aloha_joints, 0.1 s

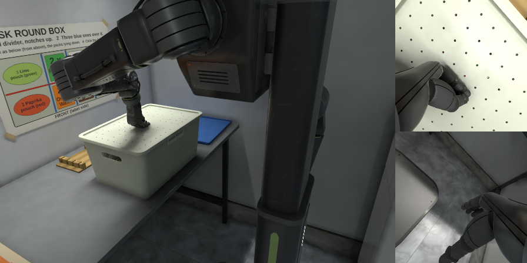R joints -42 5 6 51 -25 18 27, -40 -270 572, -21 0 -98, 98 0 -21, 81, tips 13 -10 103, 18 89 104, 3 90 105, -11 90 102, -24 88 86. L joints 68 5 -95 76 -105 64 -18, 475 -129 928, 0 -78 -62, 0 -62 78, 0, tips 12 -37 102, 19 -41 105, 3 -36 103, -10 -41 102, -23 -43 92. Torso joints 840. Base. Camera -200 615 1317, 46 -79 -41, -87 -49 -3
[1.193, 0.096, -1.662, 1.320, -1.831, 1.124, -0.316, 0.00, 0.012, -0.037, 0.102, 0.019, -0.041, 0.105, 0.003, -0.036, 0.103, -0.010, -0.041, 0.102, -0.023, -0.043, 0.092, -0.736, 0.095, 0.100, 0.885, -0.437, 0.313, 0.469, 1.00, 0.013, -0.010, 0.103, 0.018, 0.089, 0.104, 0.003, 0.090, 0.105, -0.011, 0.090, 0.102, -0.024, 0.088, 0.086, 0.840, 0.000, 0.000, 0.000]

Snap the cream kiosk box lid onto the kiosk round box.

[1.180, 0.089, -1.667, 1.306, -1.837, 1.109, -0.319, 0.00, 0.012, -0.037, 0.102, 0.020, -0.043, 0.105, 0.003, -0.041, 0.105, -0.011, -0.042, 0.102, -0.023, -0.043, 0.092, -0.741, 0.098, 0.095, 0.895, -0.436, 0.307, 0.475, 1.00, 0.013, -0.010, 0.103, 0.018, 0.089, 0.104, 0.003, 0.090, 0.105, -0.011, 0.090, 0.102, -0.024, 0.088, 0.086, 0.839, 0.000, 0.000, 0.000]
